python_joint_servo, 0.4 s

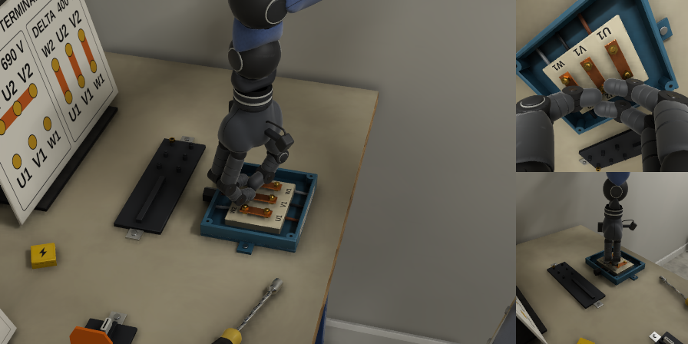R joints 106 38 -113 115 -73 4 86, 693 -176 834, 4 -1 -100, 18 98 0, 0, tips 0 -12 159, 15 11 161, -15 1 156. Torso joints 591. Base. Camera -25 680 1718, 50 -62 -60, -77 -64 2
arm.servo_j([1.857, 0.655, -1.971, 2.015, -1.277, 0.062, 1.508])
arm.gripper.move(0.000)
arm.move_thumb(0.000, -0.012, 0.159)
arm.move_index(0.015, 0.011, 0.161)
arm.move_middle(-0.015, 0.001, 0.156)
torso.move(0.591)
base.move(0.000, 0.000, 0.000)

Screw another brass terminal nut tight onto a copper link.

arm.servo_j([1.824, 0.648, -1.928, 2.001, -1.338, 0.068, 2.307])
arm.move_thumb(0.000, 0.003, 0.149)
arm.move_index(0.015, -0.004, 0.153)
arm.move_middle(-0.015, -0.003, 0.153)
